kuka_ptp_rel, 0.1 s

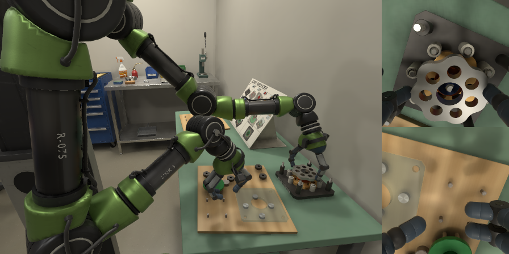R joints -31 -20 133 -15 -75 -159, 359 -90 81, 0 0 -100, -99 -15 0, 38, tips 0 -28 129, 12 27 131, -12 26 130. L joints -14 38 56 36 -75 115, 687 1 61, 0 0 -100, 25 -97 0, 92, tips 0 50 145, 12 -76 146, -12 -43 147. Torso joints 691. Base. Camera 191 -540 515, 13 90 -41, 99 -16 -3

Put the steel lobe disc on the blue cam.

R: GRIP(37.3)
L: PTP_REL {A1 0.01, A2 0.02, A3 -0.30, A4 0.05, A5 0.21, A6 -0.18}
L: GRIP(77.6)
